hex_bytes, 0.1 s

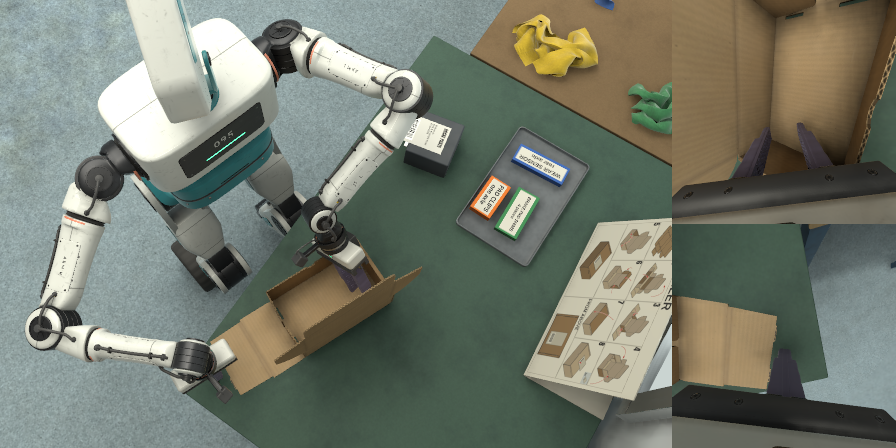R -287 1533 178, 0 100 0, -84 0 -55, 0. L 41 1516 366, 35 84 -42, -63 54 55, 48. Base. Camera 2346, -1 94 33, 100 1 0

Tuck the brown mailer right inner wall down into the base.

7F27B28078037F680EFFF8008008008008008009C7800800800
